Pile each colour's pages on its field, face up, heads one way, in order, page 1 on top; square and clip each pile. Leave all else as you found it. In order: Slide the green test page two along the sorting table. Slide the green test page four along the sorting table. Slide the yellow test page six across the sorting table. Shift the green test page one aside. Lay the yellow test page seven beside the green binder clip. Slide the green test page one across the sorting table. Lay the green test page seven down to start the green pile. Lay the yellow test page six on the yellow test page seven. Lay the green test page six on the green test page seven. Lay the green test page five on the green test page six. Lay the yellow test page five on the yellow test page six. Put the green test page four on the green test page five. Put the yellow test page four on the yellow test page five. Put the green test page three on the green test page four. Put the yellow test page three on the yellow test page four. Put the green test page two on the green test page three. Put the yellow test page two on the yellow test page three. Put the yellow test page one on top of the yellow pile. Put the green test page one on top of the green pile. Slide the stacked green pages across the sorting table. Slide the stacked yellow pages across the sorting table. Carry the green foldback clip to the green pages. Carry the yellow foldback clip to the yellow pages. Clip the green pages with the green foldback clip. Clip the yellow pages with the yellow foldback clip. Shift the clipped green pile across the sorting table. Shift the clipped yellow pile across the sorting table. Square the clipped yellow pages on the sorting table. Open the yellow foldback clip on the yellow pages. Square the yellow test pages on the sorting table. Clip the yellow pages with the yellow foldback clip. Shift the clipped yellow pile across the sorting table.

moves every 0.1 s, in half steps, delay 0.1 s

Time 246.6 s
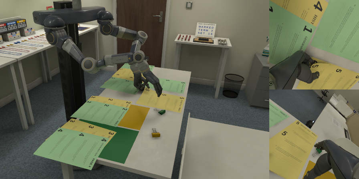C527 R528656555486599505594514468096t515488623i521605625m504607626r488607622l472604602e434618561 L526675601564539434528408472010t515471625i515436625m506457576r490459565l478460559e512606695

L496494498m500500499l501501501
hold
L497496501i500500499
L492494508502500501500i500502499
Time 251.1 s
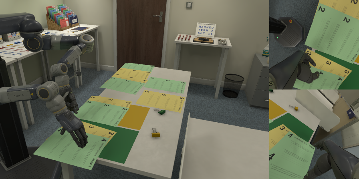C527 R435656436487599505593514466096t515488623i521605625m504607626r488607622l472604602e343618446 L423660497558552437535415462011t515471625i515435626m507456574r490460566l479461560e424591588

B501466499
B501472499
B501478500
B501485500
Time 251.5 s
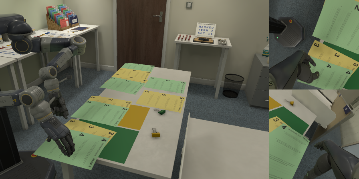C527 R426656424487599505593514465096t515488623i521605625m504607626r488607622l472604602e333618434 L413660486558552437535415461011t515471625i515435626m507456574r490460566l479461560e414591576

B501492500
hold
hold
hold
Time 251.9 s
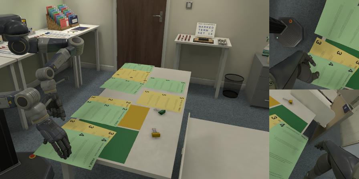C527 R424656422486599505593514466096t515488623i521605625m504607626r488607622l472604602e330618430 L412660483558552437535415461011t515471625i515435626m507456574r490460566l479461560e411591572

hold
hold
R495506515498484499500 L464508469499498497500t500502500i500498500
R494514533496470498500 L433516440495496496500t500510500i500490500
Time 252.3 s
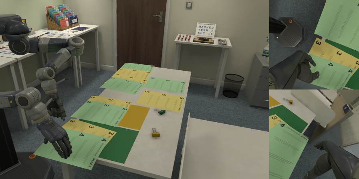C527 R424656422486599505593514467096t515488623i521605625m504607626r488607622l472604602e330618430 L411660483558552437535414462011t515471625i515435626m507456574r490460566l479461560e411591572

R495518537496466498500 L420520428495496496500t500509500
R495516535497464501500 L420520428495496496500
R495516537497464501500 L421520430495496496500
R496516540496464498500 L424522434495496496500
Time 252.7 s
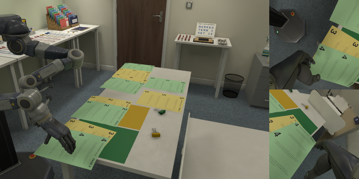C527 R424660430486599498599514493096t515488623i521605625m504607626r488607622l472604602e329621431 L394665467562548437533412466024t515480625i515426626m507456574r490460566l479461560e415604549

R494516539496464498500 L440532443495496496500
R495516537496466498500 L458546455495498496500
R495516537496466498500 L484562473
R495516535497466501500 L503568488
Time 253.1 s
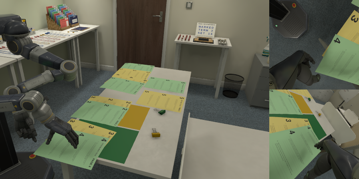C527 R423664438488599492597513519096t515488623i521605625m504607626r488607622l472604602e328623433 L383674455565544438531410469025t515480625i515425626m507456574r490460566l479461560e410614529

R497510523499480502500 L507544499
R499500508500494500500 L502514501
hold
R496498498 L497498501
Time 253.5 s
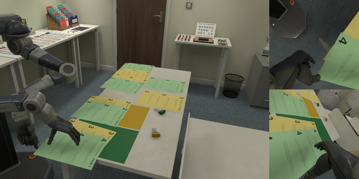C527 R423666442489599489594514532096t515488623i521605625m504607626r488607622l472604602e329624435 L385682454565544437531410470025t515480625i515425626m507456574r490460566l479461560e408618529

hold
hold
hold
hold
R497532501 L518500495
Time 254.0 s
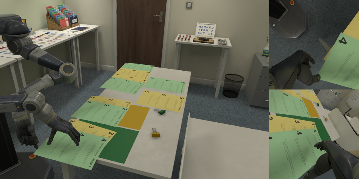C527 R423666442489599489594514532096t515488623i521605625m504607626r488607622l472604602e329624435 L385682454564544437531410470025t515480625i515425626m507456574r490460566l479461560e408618529

R497560503 L540500489
R497556503498500499500 L548500486
R499534502 L542496488
R497516501 L528478491
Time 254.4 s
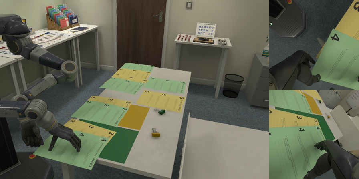C527 R423676442489599489594514531096t515488623i521605625m504607626r488607622l472604602e328626436 L393682452564544437532410469025t515480625i515425626m507456574r490460566l479461560e410615531

L515462496
L506454501
R496502500 L506454507
L511470529
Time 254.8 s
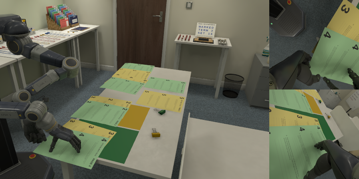C527 R423677442490599489594513531096t515488623i521605625m504606626r488607622l472604602e327627437 L397674451564544437532410469025t515480625i515425626m507456574r490460566l479461560e412611532

Rm500500499 L519488550
L523496563
L522498564
L522498564
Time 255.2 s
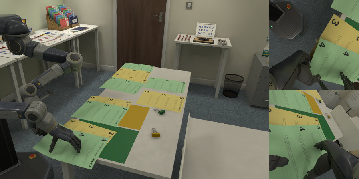C527 R423677442490599489594513531096t515488623i521605625m504607624r488607622l472604602e327627437 L401671463564544437532410470025t515480625i515425626m507456574r490460566l479461560e414607543

Ri500501500 L523500563
Rm500499501 L524500563
L522498560
L512498538
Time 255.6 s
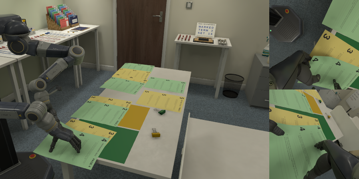C527 R423677442490599489594513531096t515488623i521605624m504607625r488607622l472604602e327627437 L407671477564544437531410470025t515480625i515425626m507456574r490460566l479461560e413602560

hold
hold
Rm501499501
hold
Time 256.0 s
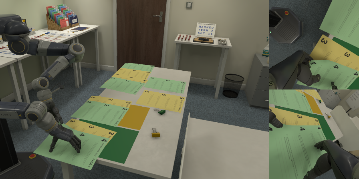C527 R423677442490599489594513531096t515488623i521606624m504607625r488607622l472604602e327627437 L408671480564544437531410470025t515480625i515425626m507456574r490460566l479461560e412600565

hold
hold
L500500500
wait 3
L496502500t500494500i500506500
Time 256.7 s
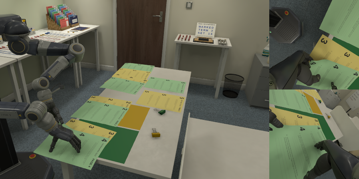C527 R423677442490599489594513531096t515488623i521606624m504606625r488607622l472604602e327627437 L408671480564544437531410470025t515480625i515425626m507456574r490460566l479461560e412600565

L495506502
L494506504t500494500i500506500
R496498500 L494506504t500495500i500506500
R496480500 L492508503t500495500i500506500
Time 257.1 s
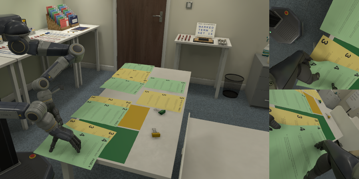C527 R423677442490599489594513531096t515488623i521606624m504606625r488607622l472604602e327627437 L407672480564544437531410470016t515474625i515431626m507456574r490460566l479461560e412600565

R496456500 L492508503t500495500i500506500
R498444499 L495508502501502498500t500495500i501506500
R497448501m500501499 L494508504t500495500i501506500
R497468501 L492508503t500495500i501506500
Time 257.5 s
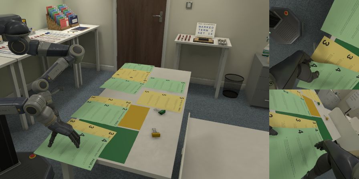C527 R423669442489599488594514531096t515488623i521606624m504606626r488607622l472604602e328625435 L407674481564544437531410469006t515468625i516439626m507456574r490460566l479461560e412602565

L493506501t500495500i500506500
R496498498 Lt500495500i501506500
L497500501t500495500i501506500
Lt500495500i501507499
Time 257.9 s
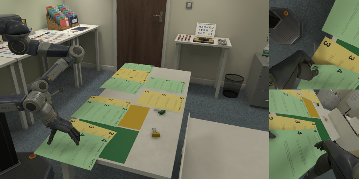C527 R423666442489599488594514531096t515488623i521606624m504607625r488607622l472604602e329624435 L406676481564544437531410469000t515463625i516446626m506456574r490460566l479461560e411603565

Lt500495500i501507498
Lt500493499
Li500502499
Lt500492497i501508497m500500499l500500499
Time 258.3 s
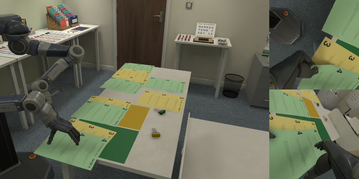C527 R423666442489599488594514531096t515488623i521606624m504607625r488607622l472604602e328624435 L406676481564544437531410469000t515461626i517447626m506456574r490460566l479461560e411603566

Lt501489496i502513496m500500497r500500497l500500497
Ll501500497
Lm500500497r500500497
Lm500500497r500500497l501499497
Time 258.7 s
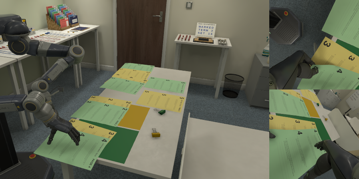C527 R423666442489599488594514531096t515488623i521606624m504607625r488607622l472604602e328624435 L406676481564544437531410469000t515461625i517447626m507456571r490460563l479461557e411603566

Lm500500497
R478492486501506498500 L499488502m500500497r500500497
R447484461503514499500e457528468 L499468506m500500497r500499497l500500498e502484510
R427478443504518502500 L504444511499500497500m500500497l500500498e502466521
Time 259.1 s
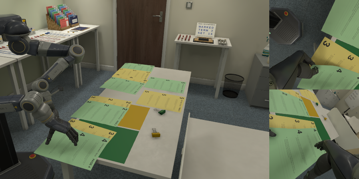C527 R420665440489599489595513528096t515488623i521606624m504607625r488607622l472604602e327626434 L406674482564544437531410469000t515461625i517447626m507456568r490460560l479460555e411602566

R422476439504520502500 L511422514495502496500m500500497r500499497l500500498e497448531
R423478442502520501500 L520410515494502493500m500500497l500499498
R425478443502520501500 L521408516492502492500r500499498
R425478443502520501500 L522408514492502492500m500499498
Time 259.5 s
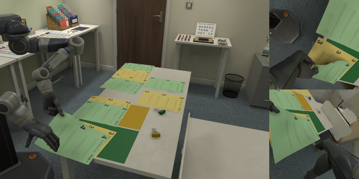C527 R403660427488599493598513514096t515488623i521606624m504607625r488607622l472604602e314634427 L409656485565539435527408472000t515461625i517447626m507456564r490459557l479460552e411591573

R425478443504520502500 L526406511492502492500r500499499l500499499
R423478442504518502500 L529404504491500491500r499499499
R424478440502518501500 L531404499490500489500
R426478441502520501500 L533402495490500489500r500499500
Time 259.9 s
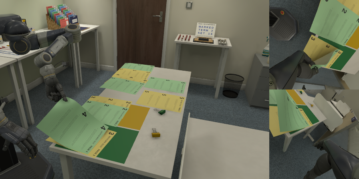C527 R387655414487599497599513499096t515488623i521606624m504607625r488607622l472604602e303639425 L416635487566531432522405477000t515461625i517447626m507455563r490458556l478458551e406575582

R425478443504520502500 L536402494491498491500r500499500e475474526
R425478443504520502500 L536402494491498491500e480496526
R427478443501518503500 L536404494490498489500e485496520
R444482458501514503500 L539412487490498489500e500512504
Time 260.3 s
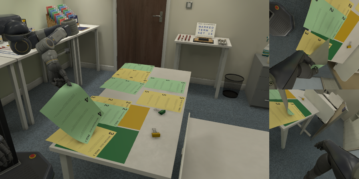C527 R371651401487599502598513484096t515488623i521606624m504607625r488607622l472604602e294642423 L424613485569522431515402484000t515461625i517447626m507455563r490457556l478458551e401567588

R475494482 L543426477491500491500e511514490
L548446460494500493500
R500500500 L555466441496500494500e543512442
L558484427497500497500e552532427
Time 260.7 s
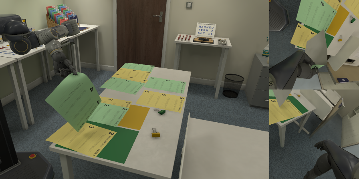C527 R366649398486599503597514480096t515488623i521606624m504607625r488607622l472604602e291642422 L435598478570514430509401490000t515461625i517447626m507455563r490457556l478458551e402567586

L559494421496500498500e546522422
L558498418497500497500
L559498417
L559500417499500497500
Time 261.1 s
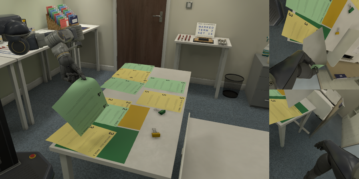C527 R366649397486599503597514480096t515488623i521606624m504607625r488607622l472604602e292642422 L449597460570512429508401492000t515461625i517447626m507455563r490457556l478458551e412572569

L561500417497500497500
L555500415e515502412
L546498411
L530496406499500497500
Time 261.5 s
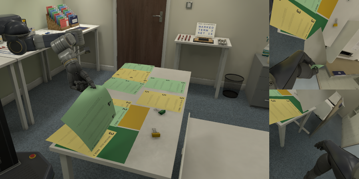C527 R366649397486599503597514480096t515488623i521606624m504607625r488607622l472604602e292642422 L462597441570510429507400493000t515461625i517447626m507455563r490457556l478458551e417573550

L517498402
L506498398
L500500395
L496500424
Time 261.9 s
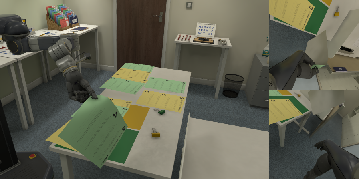C527 R366649397486599503597514480096t515488623i521606624m504607625r488607622l472604602e292642422 L466597418570509429506400493000t515461625i517447626m507455563r490457556l478458551e416574527

L497498468
hold
hold
hold
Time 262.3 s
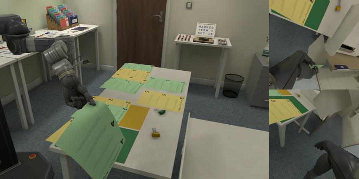C527 R365649397486599503597514480096t515488623i521606624m504607625r488607622l472604602e292642422 L466597411570509429506400493000t515461625i517447626m507455563r490457556l478458551e413574517

hold
hold
R499498502 B500502500
B499507500
